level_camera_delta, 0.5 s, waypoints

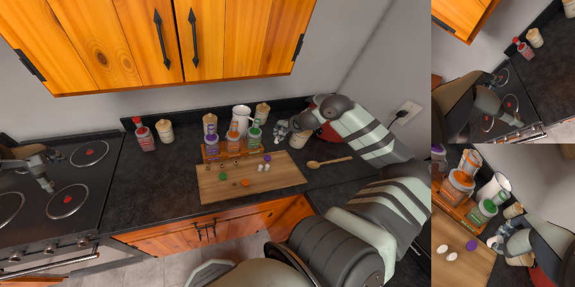R 277 467 474, -1 100 0, -10 0 99, 13, tips 13 26 104, 20 51 105, 5 53 105, -8 34 49. L -389 317 198, 0 100 0, 43 0 -90, 81, tips 13 10 103, 18 -89 104, 3 -89 105, -11 -90 102. Base. Camera 668, 0 73 68, 100 0 0

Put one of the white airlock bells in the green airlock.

R452430572500500500487t501511497i499495498m501496499r500502498 L500500500500500500500 B500500500
